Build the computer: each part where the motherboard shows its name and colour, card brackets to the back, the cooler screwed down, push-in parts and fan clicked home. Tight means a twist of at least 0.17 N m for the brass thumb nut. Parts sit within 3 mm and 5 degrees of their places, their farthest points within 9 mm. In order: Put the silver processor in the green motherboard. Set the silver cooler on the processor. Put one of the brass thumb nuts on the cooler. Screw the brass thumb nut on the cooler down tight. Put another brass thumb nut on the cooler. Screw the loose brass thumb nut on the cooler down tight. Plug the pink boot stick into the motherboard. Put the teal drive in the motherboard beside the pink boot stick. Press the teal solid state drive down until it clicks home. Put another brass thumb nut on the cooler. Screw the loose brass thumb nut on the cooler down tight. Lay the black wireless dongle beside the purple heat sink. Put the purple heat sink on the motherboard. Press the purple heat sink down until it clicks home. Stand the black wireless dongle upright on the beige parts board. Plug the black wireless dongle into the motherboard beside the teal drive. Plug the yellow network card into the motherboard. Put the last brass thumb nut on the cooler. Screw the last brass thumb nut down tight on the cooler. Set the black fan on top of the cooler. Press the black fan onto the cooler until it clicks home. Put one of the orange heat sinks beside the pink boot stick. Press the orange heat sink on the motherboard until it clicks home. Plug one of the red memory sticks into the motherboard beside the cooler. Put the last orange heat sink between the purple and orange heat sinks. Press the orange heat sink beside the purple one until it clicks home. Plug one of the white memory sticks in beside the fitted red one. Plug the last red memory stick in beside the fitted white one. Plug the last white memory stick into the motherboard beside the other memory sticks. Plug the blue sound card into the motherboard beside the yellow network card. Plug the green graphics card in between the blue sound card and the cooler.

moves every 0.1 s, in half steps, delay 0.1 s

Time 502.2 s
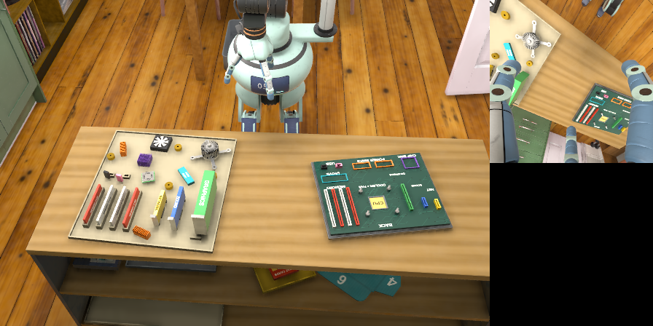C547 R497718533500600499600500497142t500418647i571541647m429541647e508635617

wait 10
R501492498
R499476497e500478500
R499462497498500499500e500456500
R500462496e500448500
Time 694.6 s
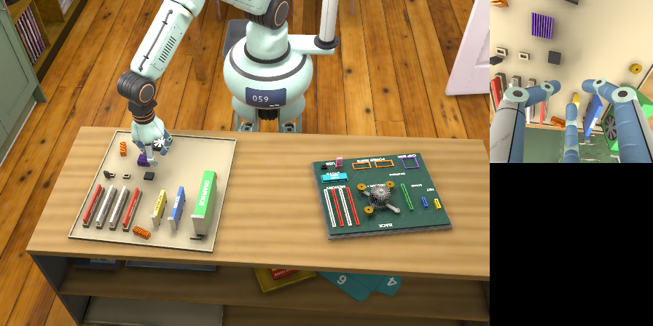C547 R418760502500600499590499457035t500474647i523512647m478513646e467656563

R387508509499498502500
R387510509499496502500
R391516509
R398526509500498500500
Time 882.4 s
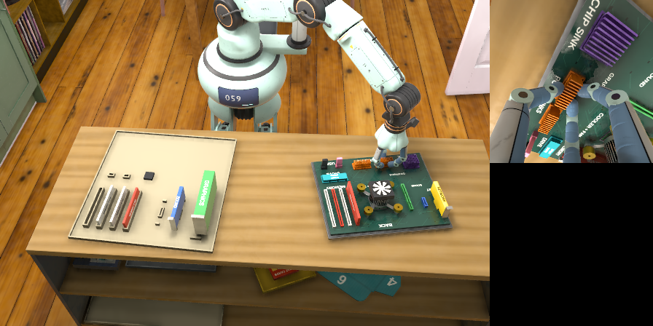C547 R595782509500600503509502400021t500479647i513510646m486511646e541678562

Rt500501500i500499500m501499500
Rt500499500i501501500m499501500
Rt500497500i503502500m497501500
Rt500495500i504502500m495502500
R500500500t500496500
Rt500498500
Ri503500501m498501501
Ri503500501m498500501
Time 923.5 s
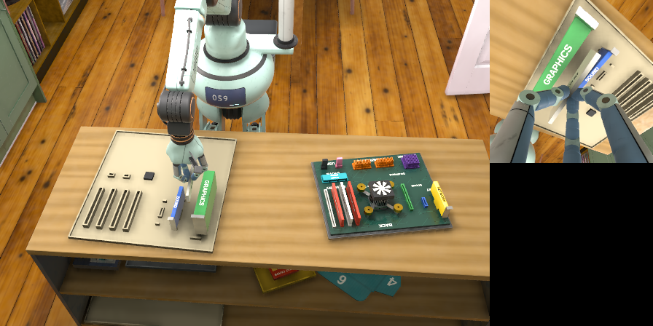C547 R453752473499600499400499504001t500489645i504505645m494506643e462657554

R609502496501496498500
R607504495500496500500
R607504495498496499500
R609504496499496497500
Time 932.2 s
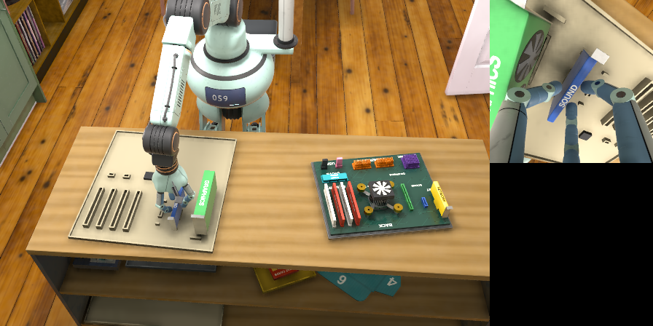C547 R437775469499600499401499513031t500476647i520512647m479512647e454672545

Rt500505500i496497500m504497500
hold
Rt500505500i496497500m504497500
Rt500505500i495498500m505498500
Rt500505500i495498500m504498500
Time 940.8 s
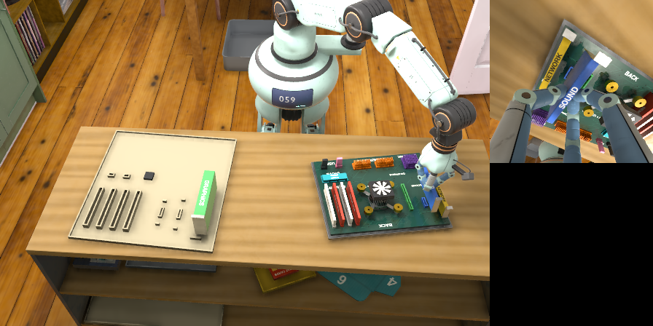C547 R615765471500600499400500491004t500485645i504507644m494507643e573680545

R503522497499496502500
R500518500499496502500
R499518502
R500518500
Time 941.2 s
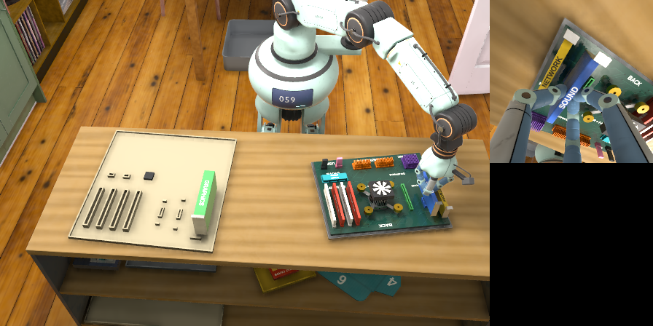C547 R615769471498600499401498489004t500485645i504507644m494507643e574684544

R500522500
R501530498
R501538496501500503500t500538469
R500544496
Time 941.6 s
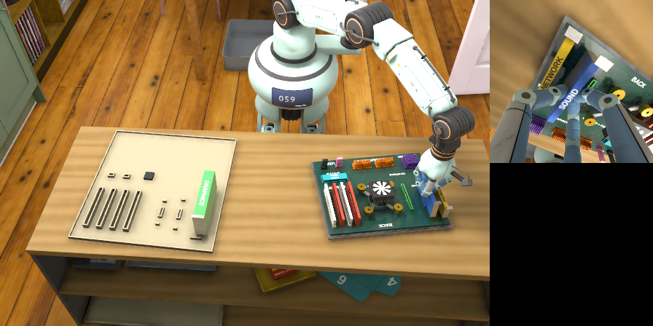C547 R615772472498600499401498489004t500486644i503507644m494507643e574685544

R500548496502500501500
R499550497m537474454
R500550500t500536471
hold
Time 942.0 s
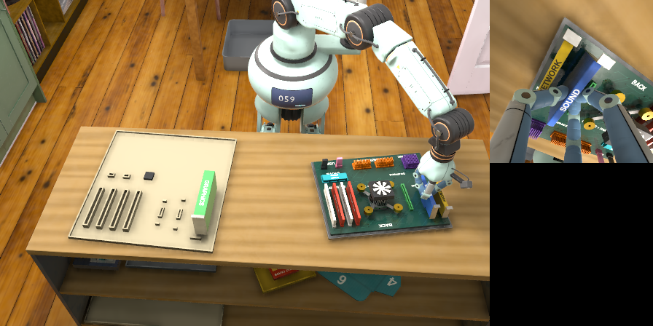C547 R615773471499600498401499488005t500488643i503508644m495508642e575687543

R500544500
R500536500
R500522500
R500510500
R500504500
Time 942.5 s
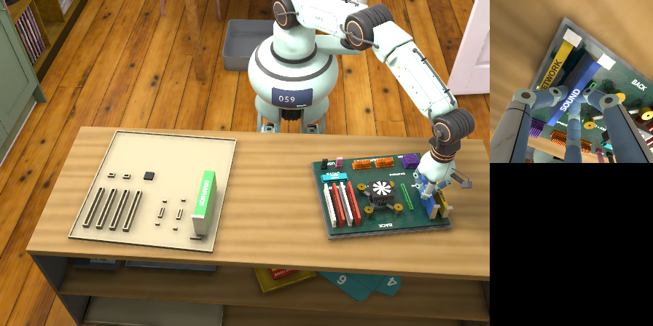C547 R615773471498600499401498488005t500488643i503508644m495508643e575687544

R500498500
hold
hold
R499498502t500529480i468477465m531478468
R499494502t500511495i487490491m513491492
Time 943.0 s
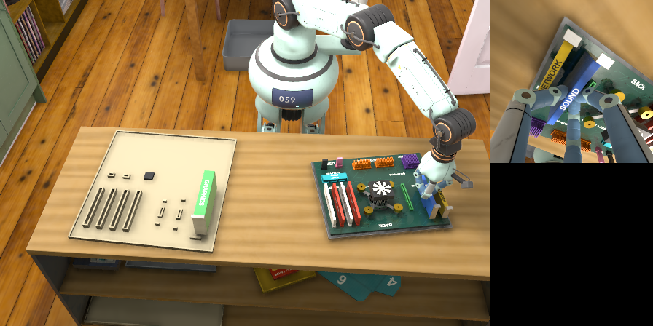C547 R615773471498600499401498488005t500487643i503508644m495508643e575686544

R500488500t500499500i500501500m499500500
R500478500t500497500i502501500m498501500
R494458500t500498499i502501499m498502499
R484446502t500499499
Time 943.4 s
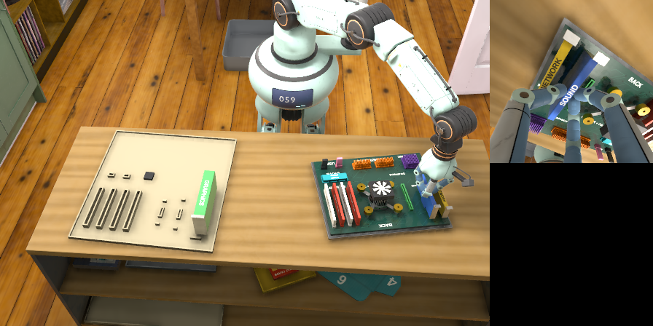C547 R615769471498600499401498488010t500484645i506510645m492509644e574685544

R461448502500502500500t500499500i507503500m495502501
R435454500t500498501i509502501m493501502
R412468500500504500500t500497502i509501502m492500503
R399480501500506500500t500497502i507500502m494500502
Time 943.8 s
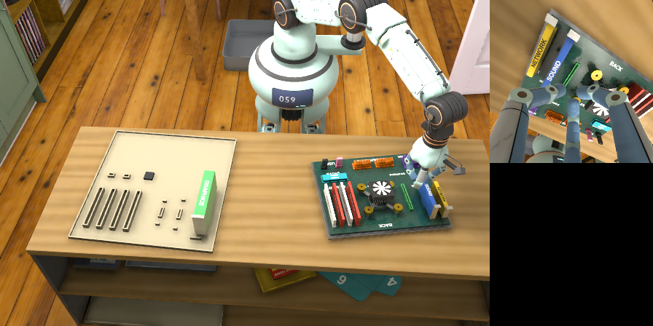C547 R604758471498600499401498490018t500482644i513511645m487510645e569675546

R394490501502504501500
R392496500502504501500m498500501
R390500500500506500500
R393498499500506500500
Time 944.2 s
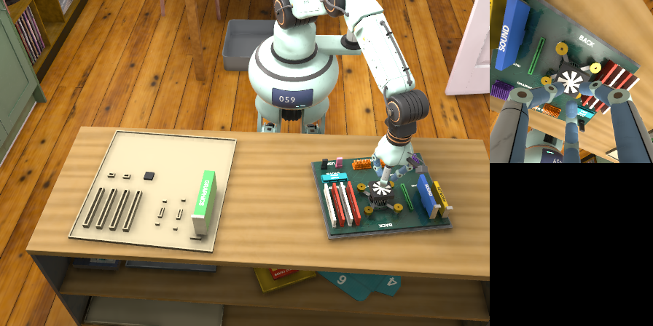C547 R581756471498600499400498493024t500480646i517511647m483510646e557663548

R390498500500504500500t500499501
R392498500500504500500
R393498499500506500500
R393500499502506501500
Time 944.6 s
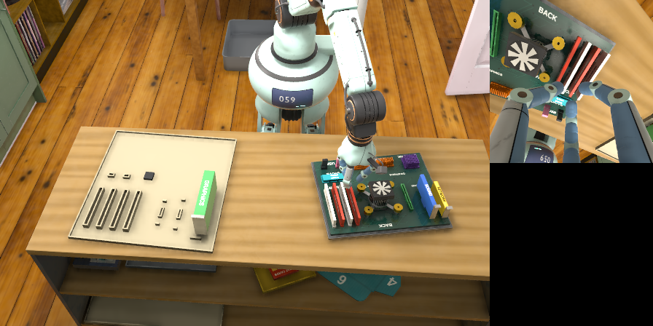C547 R558756471499600499400499497025t500479647i517511647m482510647e545657549

R390498500501504503500
R392498500499504502500
R395500499500506500500
R393500499500506500500
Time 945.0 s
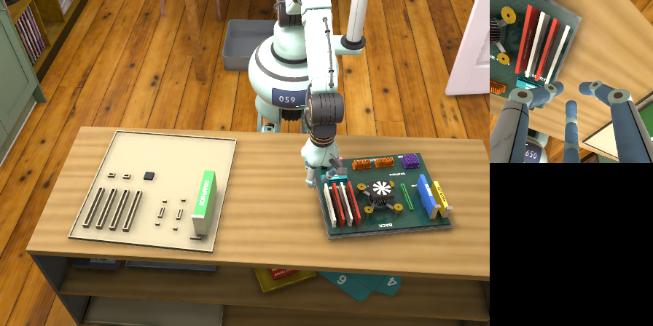C547 R534756471499600499400499501025t500479647i517511647m482510647e534655550

R393498499500504500500
R392498500500504500500
R395498499499506502500
R393500499499506502500
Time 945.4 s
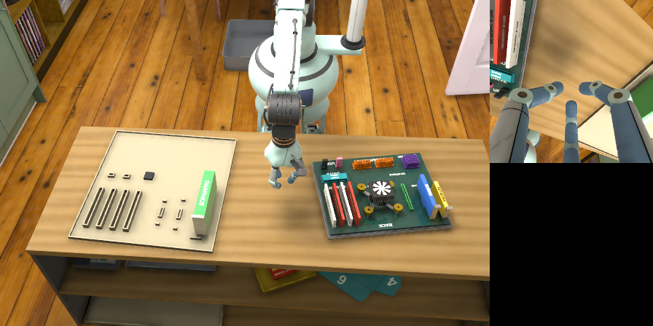C547 R510755471499600499400499505025t500479647i517511647m482510647e523656550

R393500499500504500500
R393498499500504500500
R393498499499506502500
R393500499499506502500
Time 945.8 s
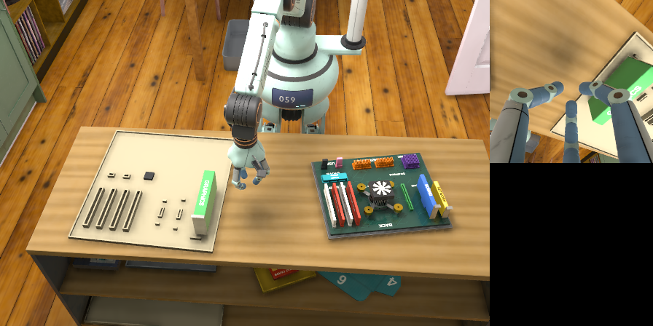C547 R487755471499600499400499509025t500479647i517511647m482510647e512659549

R395504499500504500500
R397508500500504500500
R410516499
R434522500499502502500
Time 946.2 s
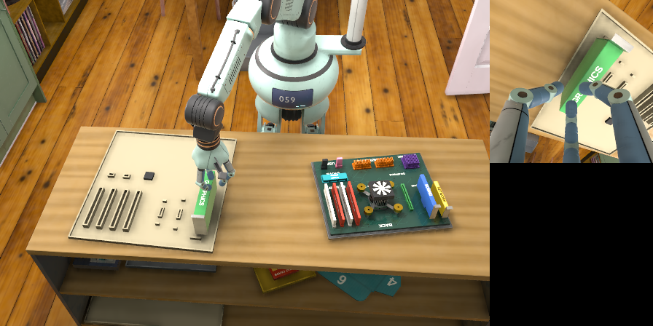C547 R464756471499600499401500512025t500479647i517511647m482510647e501667548

R461524500
R483520500
R496512500
R500504500
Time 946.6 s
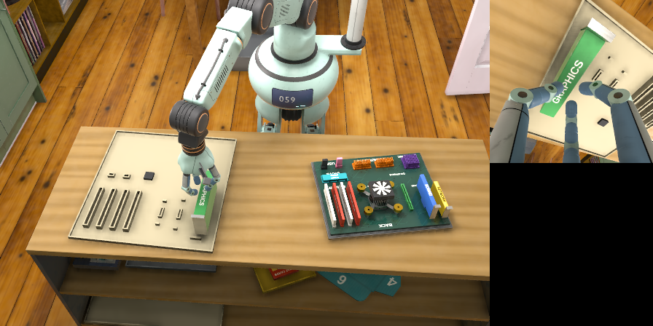C547 R456760471499600499401499513025t500479647i517511647m482510647e495673546

hold
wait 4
R502500501
hold
hold
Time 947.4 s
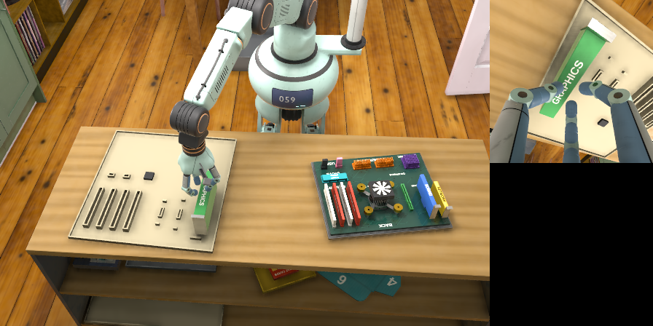C547 R456761471499600499401499513025t500479647i517511647m482510647e495673546

hold
R500506500t500489500i510505500m490506500
R500510500t500485500i514507500m487508500
R500518500501500498500
R500524500
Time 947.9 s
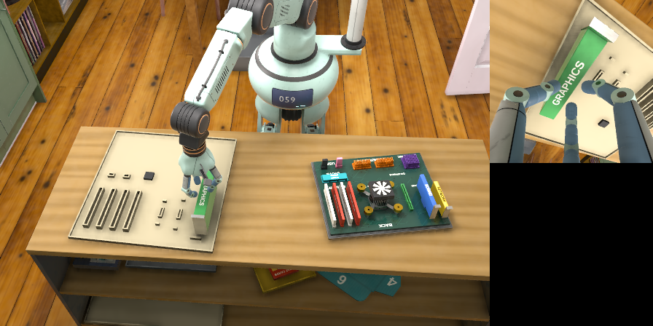C547 R457762472499600499401499513040t500471647i524514647m476514647e495673546

R500526500
R500526500
R502520501
R500512500
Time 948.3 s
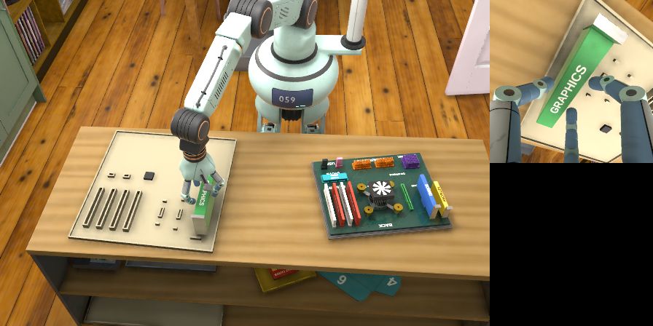C547 R457767472499600499401499513056t500464647i531518647m469518647e494676545

R500504500
hold
R500500500
hold
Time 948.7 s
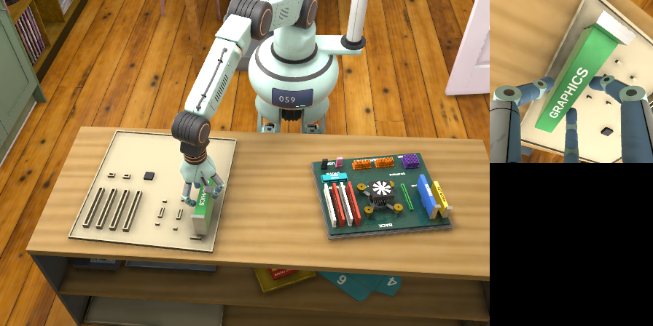C547 R457769472499600499401499513056t500464647i531518647m469518647e494677545

Rt500507500i495497500m506496500
Rt500513500i489494500m511493500
Rt500513500
Rt500503500i490494500
Rt500518492i481488490m520487489
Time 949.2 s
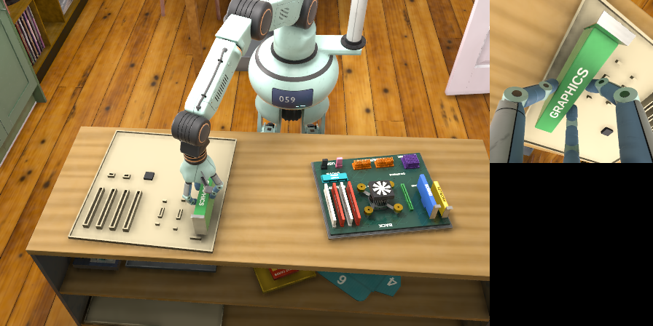C547 R457769472499600499401500513041t500471648i524515648m476515648e494677545

Rt500535479i464477472m538476470
Rt500546467i458473456m544472454
Rt500545467i467473464m534472463
Rt500548464i475470471m524470472
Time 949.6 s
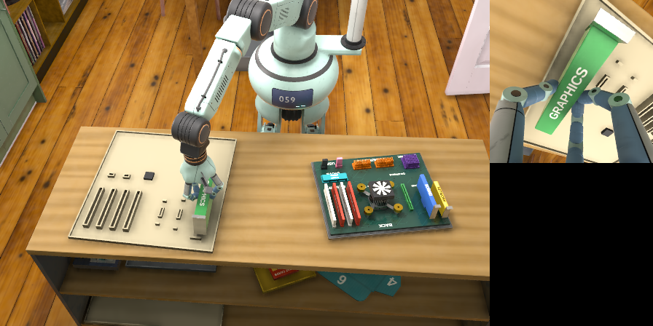C547 R457769472499600499401500513022t500473647i506514640m496514639e494677545

R500486500t500546467m523469472
R502474501i476469471m522468472
R508456501
R519442501i477469471m521468472
